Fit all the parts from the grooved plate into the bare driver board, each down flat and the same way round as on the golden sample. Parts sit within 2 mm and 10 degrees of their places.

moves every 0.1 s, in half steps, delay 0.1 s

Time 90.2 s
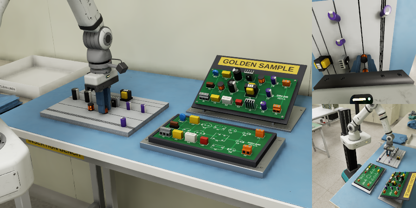C523 R453634554500600500449500414019e429495513

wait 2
R500486500
R500470500
R503446497
R512432492
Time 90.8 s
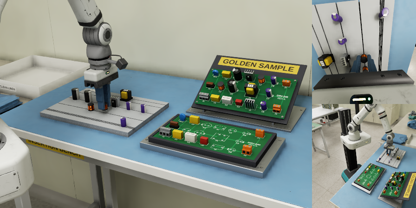C523 R453629554500600500449500414019e428494511

R538434472
R566446450
R584466437
R591482435
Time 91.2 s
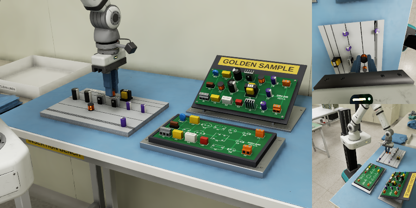C523 R463616547499600500449500414019e427486501

R592490433
R594492432
R592494431
R592494433
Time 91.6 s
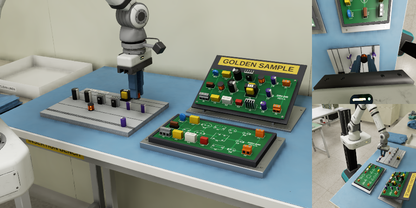C523 R483614533499600500449500414019e436486493

R592496433498502499500
R592496433
R591506435
R583518439501500498500
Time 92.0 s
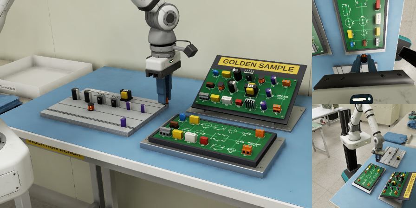C523 R503613518500600500448500415019e446489485

R562538455
R537550473
R516546490
R504532498
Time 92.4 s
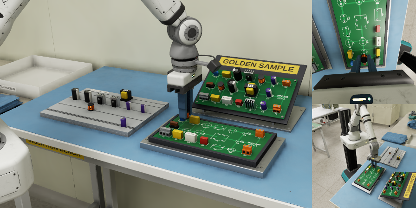C523 R515622510500600500448500415019e456495482

R498516499
R497504500
hold
hold
R500506500
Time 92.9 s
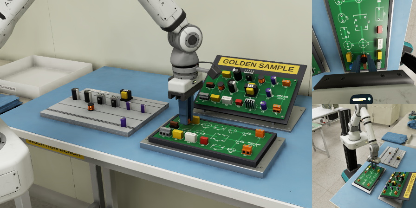C523 R515625510500600500448500415019e458498483

R499514502
R499516502
R500514500
R498508499
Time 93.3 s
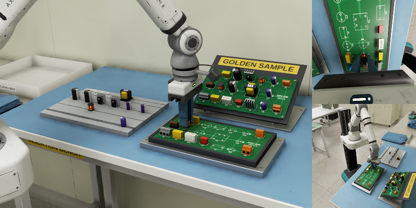C523 R515627510500600500448500415019e459499484

R498504499
hold
R500502500
R500506500
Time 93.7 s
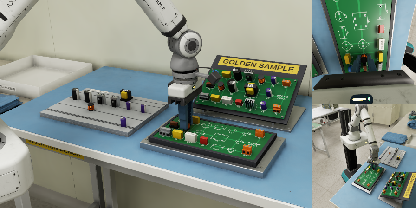C523 R514629510500600500448500415019e460500484

R500508500
hold
hold
R500500500500500500510
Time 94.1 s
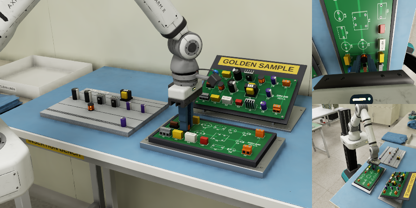C523 R514630510500600500448500415019e460500484

hold
hold
hold
R500498500
R500488500
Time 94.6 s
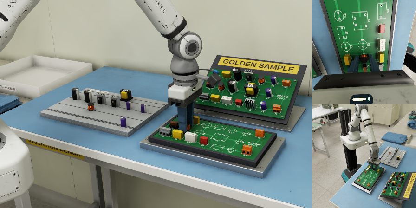C523 R515630510500600500448500415029e460500484

R499472502
R491454505
R480446512
R455452530
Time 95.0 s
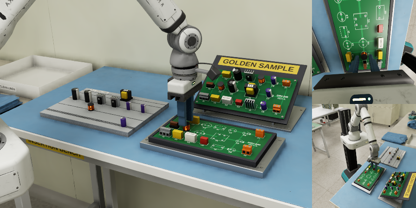C523 R514624511500600500448500415029e457497483

R430468549
R417484559
R414494562
R411500562
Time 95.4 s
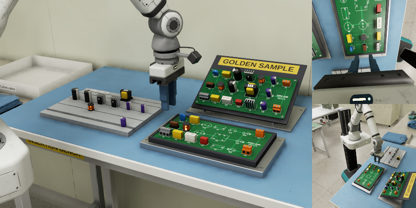C523 R501617520501600500448500415029e447490486

R411502562
R411502562
R414502562499500502503
R414502562
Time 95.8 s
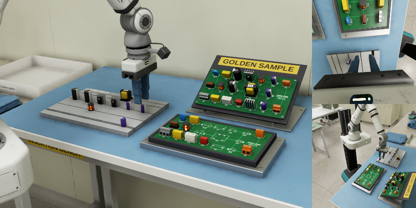C523 R482617533500600500448500415029e438487493

R411502562
R411502562
R413502560
R414506559
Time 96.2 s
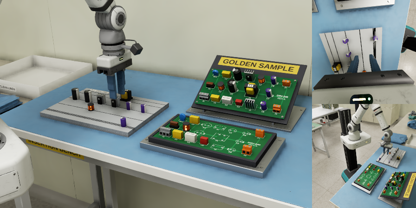C523 R463618546500600499448500415032e428486500

R418510557502498501500
R430516549
R446522538
R468524523
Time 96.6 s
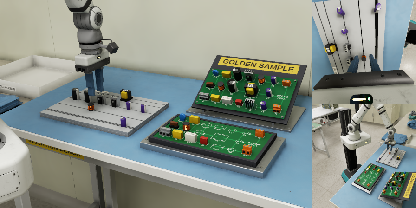C523 R446620558500600500449500414032e420488507

R486522511
R496512505
hold
hold
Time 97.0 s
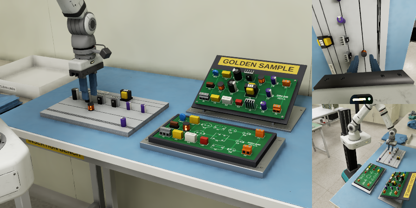C523 R441624561500600500449500414032e419490512

R500500497
R500502497
R500512500
R500522500
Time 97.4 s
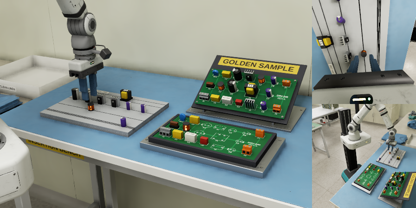C523 R441625561500600500449500414032e419490512

R500532500
R500536500
R500532500
R500522500
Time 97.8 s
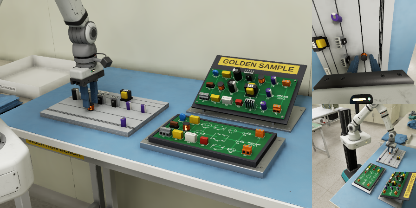C523 R441632561500600500449500414032e421494515

hold
hold
R500500500500500500468
R500500500
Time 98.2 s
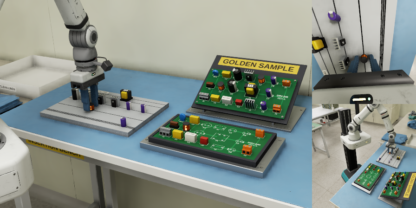C523 R441634561500600500449500414032e422496517

hold
hold
hold
hold
R500486500
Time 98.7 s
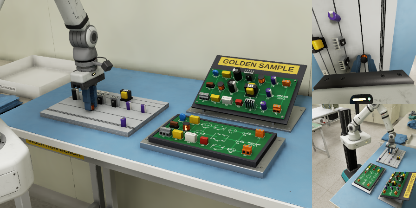C523 R441634561500600500449500414019e422496517

R500470500
R503450497
R511436493
R536436481
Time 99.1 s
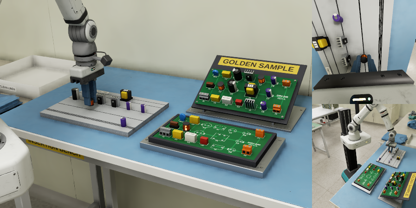C523 R441628561500600500449500414019e420492514

R565446465
R586466454
R594482450
R596492449
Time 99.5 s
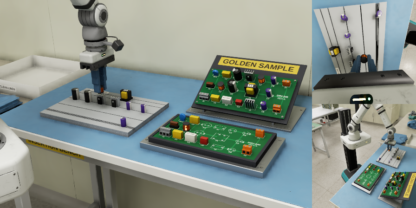C523 R454617555499600500449500414019e424486504

R597496447
R597496447
R598496448
R598496448
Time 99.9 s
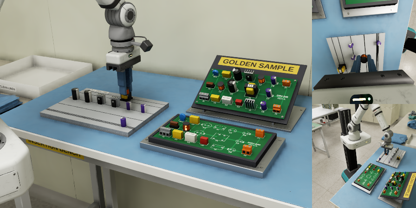C523 R474615544499600500449500414019e434487498

R596496449
R596496449
R596494449
R596496449501502498500
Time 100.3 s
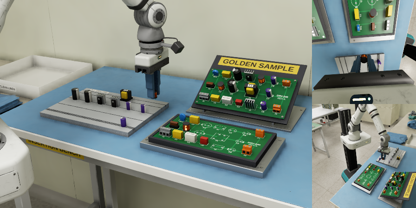C523 R495614533499600500449500414019e444490492

R596496449
R597496447
R597494447498500499500
R596496449
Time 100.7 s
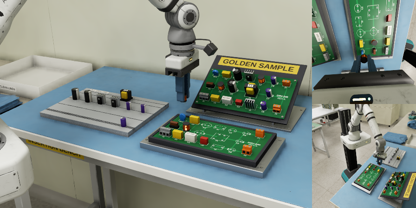C523 R516614522500600501448500415019e454496486

R594500450
R591510451
R583524454
R559540468
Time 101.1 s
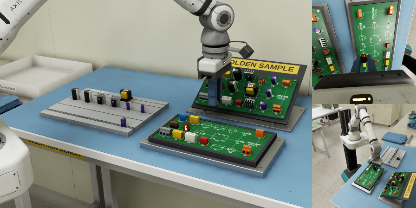C523 R537614511500600500448500415019e465504481

R535550482
R513544493
R503528497
R497512500
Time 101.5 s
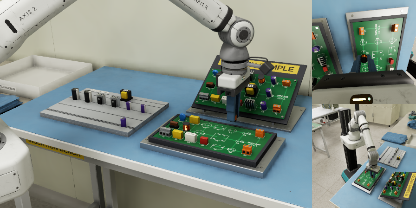C523 R546623506500600500448500415019e473514480

R497504500
hold
R500500500
R500500500
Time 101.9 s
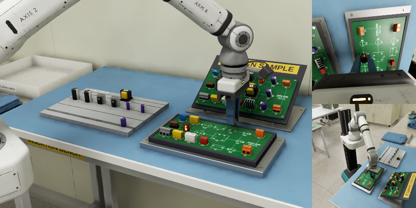C523 R546625506500600500448500415019e473514480

R500508500
R502514501
R502516501
R499512502
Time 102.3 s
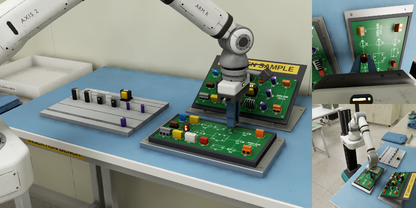C523 R546627506500600500448500415019e474516480

R497508500
hold
R500502497
R501502498
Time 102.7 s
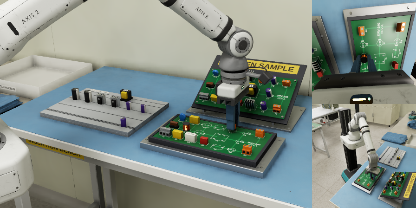C523 R546629506500600500448500415019e474516481

R500506500
R500508500
hold
R500500500
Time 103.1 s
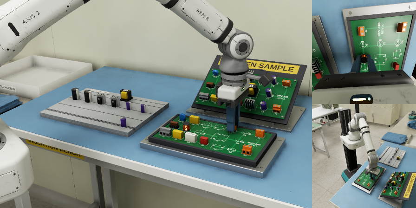C523 R546630506500600500448500415019e475517481

hold
hold
R500500500500500500510
hold
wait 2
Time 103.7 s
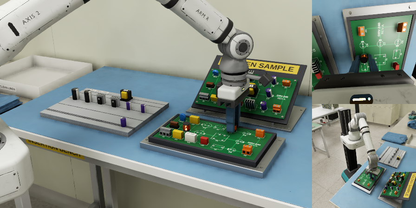C523 R546630506500600500448500415029e475517481

R500492500
R500480500
R494464501
R485448503
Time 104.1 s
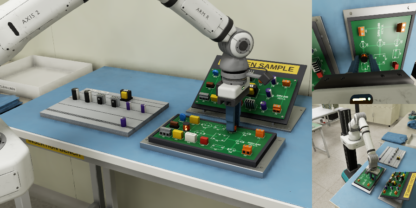C523 R546628506500600500448500415029e474516481

R462446513
R431458522
R408476528
R398490531500502500500
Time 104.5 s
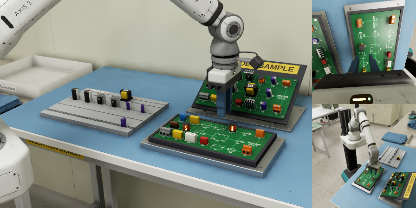C523 R538619509500600500448500415029e467506481

R395498531
R395500531
R395502531
R396502529500502503500
